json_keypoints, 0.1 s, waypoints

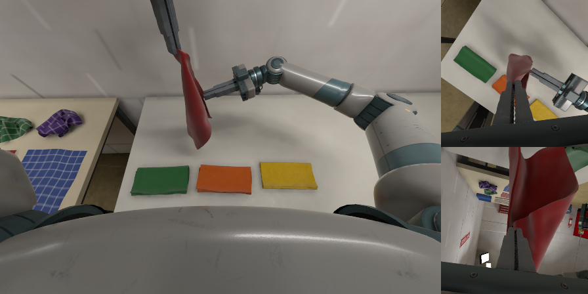R 559 51 1130, -21 95 -23, -97 -23 -3, 2. L 525 117 1321, -1 -1 -100, 76 -65 0, 4. Base. Head 0 62. Camera 121 0 1548, 47 0 -88, 0 -100 0
{"right": {"points": [584.7, -63.1, 1157.8, 570.0, 53.4, 1130.5, 548.2, 48.3, 1129.9]}, "left": {"points": [526.0, 117.8, 1441.4, 534.2, 109.4, 1321.4, 516.2, 124.7, 1321.4]}, "base": [0.0, 0.0, 0.000], "head": [-0.001, 1.082]}

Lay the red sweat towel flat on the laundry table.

{"right": {"points": [589.6, -78.0, 1167.8, 573.3, 37.6, 1138.4, 553.6, 33.0, 1138.0]}, "left": {"points": [526.0, 117.3, 1441.7, 533.5, 109.4, 1321.8, 517.2, 123.1, 1321.7]}, "base": [-0.4, 0.0, 0.000], "head": [-0.004, 1.075]}
